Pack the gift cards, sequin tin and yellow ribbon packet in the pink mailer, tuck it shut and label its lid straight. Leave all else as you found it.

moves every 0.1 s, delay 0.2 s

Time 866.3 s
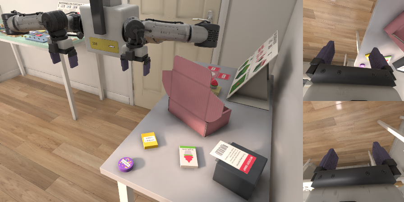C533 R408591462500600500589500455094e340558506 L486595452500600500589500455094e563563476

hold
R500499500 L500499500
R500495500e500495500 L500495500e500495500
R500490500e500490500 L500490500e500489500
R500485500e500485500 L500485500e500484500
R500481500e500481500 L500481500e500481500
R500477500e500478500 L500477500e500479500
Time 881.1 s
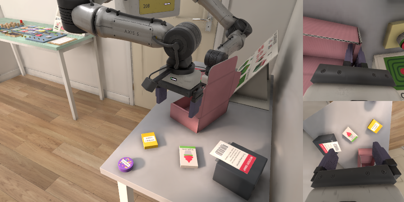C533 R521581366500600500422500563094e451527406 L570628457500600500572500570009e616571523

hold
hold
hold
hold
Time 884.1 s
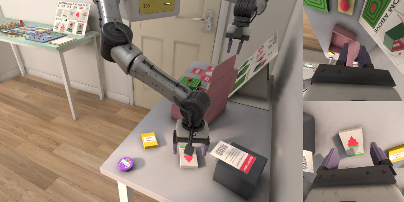C533 R535630371500600500400500507084e474552415 L595580472487598482590504456029e642540550

L512483507497518499500
L507490504498512500500
L503497501
hold
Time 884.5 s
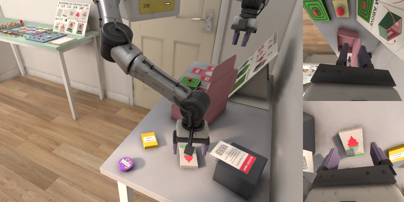C533 R535630371500600500400500507084e474552415 L600572475483597481575500434029e644535556

hold
R500507500
R500515500500500500466
R500518501
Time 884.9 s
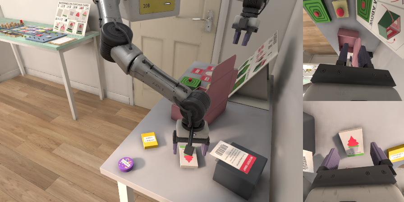C533 R535630371500600500400500507084e474552415 L601572475482597481574500432029e644535557

R501516501
R500510500
R500503500
hold
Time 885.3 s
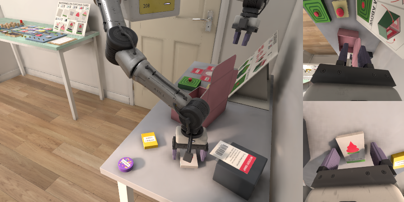C533 R535637371500600500400500507081e478555418 L601572475483597481574500433029e644535557

hold
hold
hold
hold
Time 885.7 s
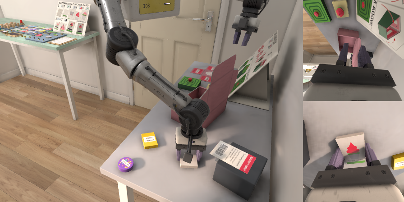C533 R535638371500600500400500507055e478556418 L601572475482597481574500433029e644535557

hold
R497478501500502500500e483485489
R492457503500504500500e466473481
R480452506500507500500e453471481
R471459514501509500500e448475486
R469465521501511500500e449478491
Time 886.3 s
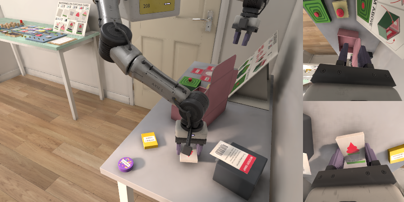C533 R534629372500600499400500509055e471550414 L601572475483597481574500433029e644535557

R473470525500512500500
R483478532501512500500
R493485539501511500500
R505492546501511500500
